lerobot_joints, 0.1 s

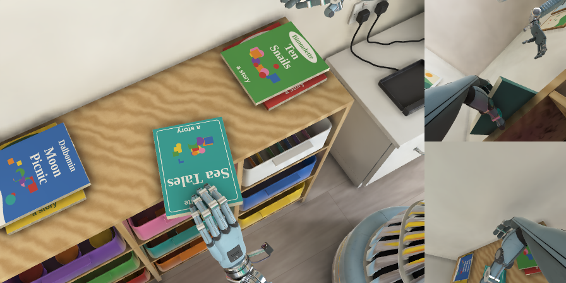R joints 33 115 21 134 -102 59 -17, 552 -189 1083, 56 80 -20, 69 -59 -42, 108, tips 16 23 126, 25 155 127, 7 155 127, -11 156 122, -28 156 103. L joints 39 32 -28 62 23 67 23, 662 129 766, 78 -63 -5, -4 3 -100, 57, tips 16 -53 128, 25 -126 127, 6 -127 127, -11 -124 122, -27 -127 106. Torso joints 183. Camera 537 438 1685, 15 -43 -89, -96 -28 -2
{"right_j1.pos": 33.4, "right_j2.pos": 115.4, "right_j3.pos": 20.6, "right_j4.pos": 133.9, "right_j5.pos": -101.6, "right_j6.pos": 59.3, "right_j7.pos": -17.3, "right_grip.pos": 100, "right_thumb_x.pos": 16.1, "right_thumb_y.pos": 22.8, "right_thumb_z.pos": 126.3, "right_index_x.pos": 24.9, "right_index_y.pos": 155.3, "right_index_z.pos": 127.3, "right_middle_x.pos": 6.5, "right_middle_y.pos": 155.1, "right_middle_z.pos": 127.3, "right_ring_x.pos": -11.4, "right_ring_y.pos": 155.8, "right_ring_z.pos": 122.5, "right_little_x.pos": -28.0, "right_little_y.pos": 155.9, "right_little_z.pos": 103.0, "left_j1.pos": 38.5, "left_j2.pos": 32.3, "left_j3.pos": -28.2, "left_j4.pos": 61.6, "left_j5.pos": 23.1, "left_j6.pos": 67.4, "left_j7.pos": 22.6, "left_grip.pos": 52, "left_thumb_x.pos": 16.3, "left_thumb_y.pos": -53.3, "left_thumb_z.pos": 127.8, "left_index_x.pos": 24.7, "left_index_y.pos": -125.8, "left_index_z.pos": 127.2, "left_middle_x.pos": 6.4, "left_middle_y.pos": -127.1, "left_middle_z.pos": 127.1, "left_ring_x.pos": -11.1, "left_ring_y.pos": -124.2, "left_ring_z.pos": 122.2, "left_little_x.pos": -27.1, "left_little_y.pos": -126.8, "left_little_z.pos": 106.3, "t1.pos": 183.1}

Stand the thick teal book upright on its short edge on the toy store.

{"right_j1.pos": 33.4, "right_j2.pos": 115.3, "right_j3.pos": 20.6, "right_j4.pos": 133.9, "right_j5.pos": -101.6, "right_j6.pos": 59.4, "right_j7.pos": -17.3, "right_grip.pos": 100, "right_thumb_x.pos": 16.1, "right_thumb_y.pos": 22.8, "right_thumb_z.pos": 126.3, "right_index_x.pos": 24.9, "right_index_y.pos": 155.3, "right_index_z.pos": 127.3, "right_middle_x.pos": 6.6, "right_middle_y.pos": 155.1, "right_middle_z.pos": 127.3, "right_ring_x.pos": -11.4, "right_ring_y.pos": 155.8, "right_ring_z.pos": 122.5, "right_little_x.pos": -28.0, "right_little_y.pos": 155.9, "right_little_z.pos": 103.0, "left_j1.pos": 40.1, "left_j2.pos": 31.2, "left_j3.pos": -28.5, "left_j4.pos": 59.7, "left_j5.pos": 22.9, "left_j6.pos": 67.3, "left_j7.pos": 22.6, "left_grip.pos": 44, "left_thumb_x.pos": 16.3, "left_thumb_y.pos": -58.4, "left_thumb_z.pos": 127.7, "left_index_x.pos": 24.7, "left_index_y.pos": -120.8, "left_index_z.pos": 127.2, "left_middle_x.pos": 6.4, "left_middle_y.pos": -122.3, "left_middle_z.pos": 127.1, "left_ring_x.pos": -11.1, "left_ring_y.pos": -119.2, "left_ring_z.pos": 122.2, "left_little_x.pos": -27.1, "left_little_y.pos": -121.8, "left_little_z.pos": 106.3, "t1.pos": 183.1}
